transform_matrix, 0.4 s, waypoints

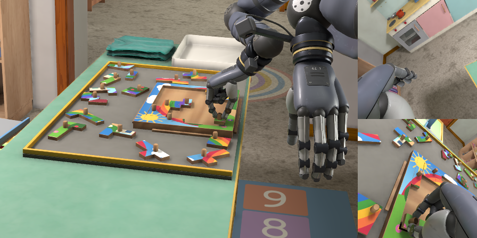R 311 -180 59, -4 -4 -100, 87 -49 -1, 1, tips 15 36 124, 16 60 125, 6 43 71, -10 40 63, -21 39 57. L 359 430 231, 0 0 -100, -17 -99 0, 96, tips 15 12 123, 21 -106 124, 4 -106 125, -13 -107 122, -28 -104 102. Base. Camera 707 1186 595, -19 -91 -37, -98 19 5
right matrix: 0.485 0.874 -0.036 0.311 0.873 -0.487 -0.039 -0.180 -0.052 -0.012 -0.999 0.059; gripper: 0.001; thumb: 0.015 0.036 0.124; index: 0.016 0.060 0.125; middle: 0.006 0.043 0.071; ring: -0.010 0.040 0.063; little: -0.021 0.039 0.057
left matrix: 0.986 -0.167 -0.003 0.359 -0.167 -0.986 -0.001 0.430 -0.002 0.002 -1.000 0.231; gripper: 0.096; thumb: 0.015 0.012 0.123; index: 0.021 -0.106 0.124; middle: 0.004 -0.106 0.125; ring: -0.013 -0.107 0.122; little: -0.028 -0.104 0.102
base: 0.000 0.000 0.000

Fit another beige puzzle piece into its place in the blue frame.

right matrix: 0.485 0.874 -0.036 0.310 0.873 -0.486 -0.039 -0.180 -0.052 -0.012 -0.999 0.050; gripper: 0.000; thumb: 0.016 0.038 0.124; index: 0.016 0.059 0.124; little: -0.022 0.039 0.057
left matrix: 0.986 -0.167 -0.002 0.359 -0.167 -0.986 -0.001 0.430 -0.002 0.001 -1.000 0.231
